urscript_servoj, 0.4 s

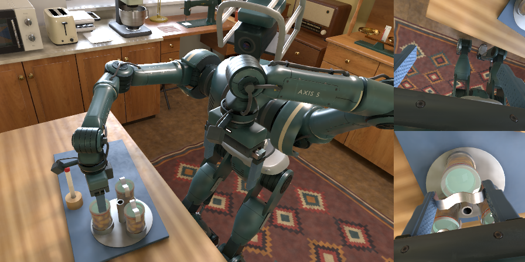R joints 100 12 -103 62 -76 85 65, 564 -59 141, -1 0 -100, -28 -96 0, 63. L joints -24 139 50 96 135 -97 40, 398 242 385, 0 0 -100, 0 -100 0, 110. Torso joints 340. Base. Camera 798 526 818, -58 -57 -58, -73 68 7
servoj([1.7399, 0.2035, -1.8033, 1.0888, -1.3239, 1.4766, 1.1329]) # right
rq_move(109) # right
servoj([-0.4263, 2.4237, 0.8715, 1.6708, 2.3547, -1.6936, 0.7014]) # left
rq_move(0) # left
set_torso([0.340])
set_base([0.000, 0.000, 0.0000])

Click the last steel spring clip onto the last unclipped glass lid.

servoj([1.7306, 0.2059, -1.8077, 1.0891, -1.3301, 1.4655, 1.1333]) # right
rq_move(135) # right
set_base([0.000, 0.000, 0.0002])
